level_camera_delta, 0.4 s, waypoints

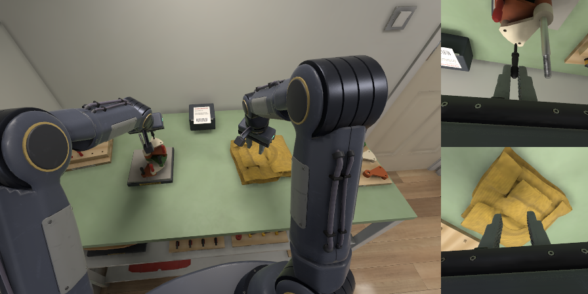R 125 582 497, 10 98 14, -82 0 58, 36. L -253 545 555, -13 81 58, -97 0 -23, 10. Base. Head -15 49. Camera 728, 0 76 65, 100 0 0

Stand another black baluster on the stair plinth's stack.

R621501523507516494500 L523509497500500500490 B500500500
